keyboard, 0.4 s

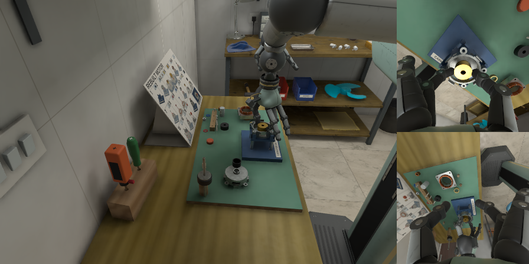R 274 379 969, -5 98 -17, 97 0 -25, 48, tips 0 -34 145, 23 100 132, 0 32 146, -23 100 132. L 213 498 740, 0 100 0, -54 0 84, 32, tips 0 26 145, 23 -91 138, 0 -23 147, -23 -91 138. Base. Camera 1459, -2 58 82, 100 4 0

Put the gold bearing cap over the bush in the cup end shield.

L> r1 w1 z3 thumb 0 7 1 middle 0 -7 1
